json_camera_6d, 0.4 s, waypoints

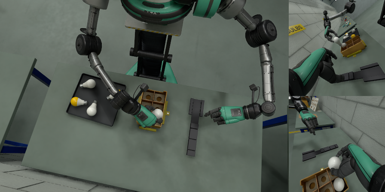R 58 85 899, 42 -1 91, 56 79 -25, 27, tips 15 17 124, 15 74 125, 6 45 63, -10 43 56, -22 42 51. L 326 91 919, -37 30 88, 93 6 37, 43, tips 15 -7 124, 15 -86 126, 7 -44 74, -10 -40 66, -21 -39 59. Base. Camera 1941, -1 -29 -96
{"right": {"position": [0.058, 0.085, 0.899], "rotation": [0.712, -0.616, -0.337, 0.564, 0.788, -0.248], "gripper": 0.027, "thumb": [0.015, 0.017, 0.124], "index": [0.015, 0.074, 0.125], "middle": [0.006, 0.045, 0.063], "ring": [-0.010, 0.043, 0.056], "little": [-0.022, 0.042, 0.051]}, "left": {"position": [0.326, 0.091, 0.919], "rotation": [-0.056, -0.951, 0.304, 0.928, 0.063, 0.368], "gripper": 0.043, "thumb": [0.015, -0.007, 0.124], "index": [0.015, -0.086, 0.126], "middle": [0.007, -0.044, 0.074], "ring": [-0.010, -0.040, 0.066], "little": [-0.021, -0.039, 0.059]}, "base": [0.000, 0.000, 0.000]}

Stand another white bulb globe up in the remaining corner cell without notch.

{"right": {"position": [0.057, 0.102, 0.949], "rotation": [0.709, -0.620, -0.337, 0.564, 0.785, -0.258], "gripper": 0.012, "thumb": [0.016, 0.030, 0.122], "index": [0.016, 0.062, 0.123], "middle": [0.006, 0.045, 0.063], "ring": [-0.010, 0.043, 0.055], "little": [-0.021, 0.041, 0.051]}, "left": {"position": [0.326, 0.091, 0.919], "rotation": [-0.056, -0.951, 0.304, 0.928, 0.063, 0.368], "gripper": 0.043, "thumb": [0.015, -0.007, 0.124], "index": [0.014, -0.087, 0.126], "middle": [0.007, -0.044, 0.074], "ring": [-0.010, -0.040, 0.066], "little": [-0.022, -0.039, 0.059]}, "base": [0.000, 0.000, 0.000]}
